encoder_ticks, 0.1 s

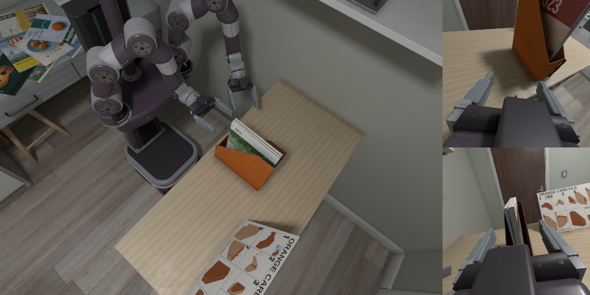R joints -55 13 31 121 56 -85 -12, 441 30 243, 100 -2 5, -2 -100 0, 94. L joints 34 6 35 125 -75 -58 16, 432 220 139, 74 -49 -46, -55 -84 1, 94. Torso joints 619. Base. Camera 717 -399 1013, -23 40 -89, 76 64 9
1427,2197,2401,3430,2685,1084,1913,94,2433,2119,2443,3466,1192,1392,2232,94,619,0,0,2048

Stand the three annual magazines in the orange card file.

1395,2170,2388,3482,2719,1070,1917,94,2433,2112,2465,3452,1194,1392,2230,94,622,0,0,2048
